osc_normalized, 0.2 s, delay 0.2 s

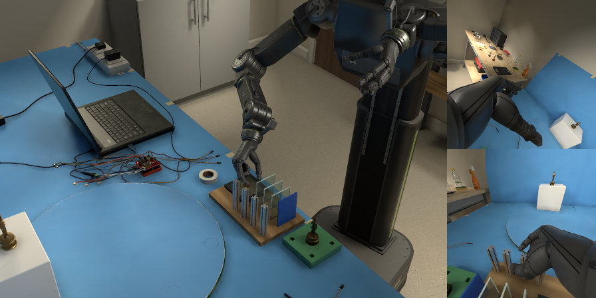R 553 -108 156, 20 62 -76, 95 -30 0, 16, tips 13 19 104, 13 59 105, 5 37 63, -8 34 56, -18 33 50. L 502 129 572, 71 -61 -36, -61 -78 12, 81, tips 13 10 103, 18 -89 104, 3 -89 105, -11 -90 102, -24 -88 86. Base. Camera 1505 604 1142, -61 -53 -59, -65 76 0

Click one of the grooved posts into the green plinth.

[0.012, -0.084, -0.021, 0.024, -0.005, 0.001, 0.60, 0.000, 0.000, 0.000, 0.000, 0.000, 0.000, 0.000, 0.000, 0.000, 0.000, 0.000, 0.000, 0.000, 0.000, 0.000, 0.000, -0.002, 0.000, 0.000, 0.000, 0.000, -1.00, 0.000, 0.000, 0.000, 0.000, 0.000, 0.000, 0.000, 0.000, 0.000, 0.000, 0.000, 0.000, 0.000, 0.000, 0.000, 0.000, 0.000, 0.000]
